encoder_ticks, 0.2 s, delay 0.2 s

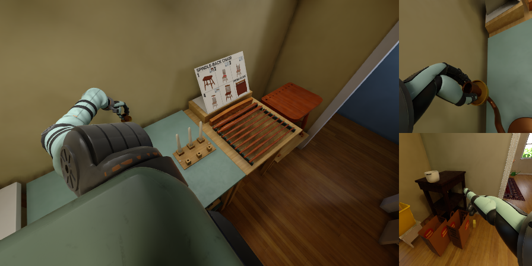R joints -28 44 44 99 55 -54 89, 277 -707 337, 74 6 -67, 8 -100 0, 0, tips 54 81 67, 19 68 88, 4 70 94. L joints -34 54 42 55 97 -55 -15, 63 799 201, -3 -2 -100, -75 -66 4, 24, tips 14 -21 105, 20 -58 106, 5 -57 105. Torso joints 417. Base. Head 54 50. Camera 36 63 786, 37 52 -77, 81 -59 0
1734,2551,2550,3172,2679,1438,3063,0,54,81,67,19,68,88,4,70,94,1657,2667,2522,2677,3148,1426,1872,24,14,-21,105,20,-58,106,5,-57,105,417,0,0,2048,2663,2617

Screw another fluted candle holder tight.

1733,2551,2550,3172,2679,1439,3062,0,54,81,67,19,68,88,4,70,94,1799,2729,2580,2400,3338,1184,1456,9,12,-30,103,19,-52,104,5,-53,104,417,0,0,2048,2662,2617
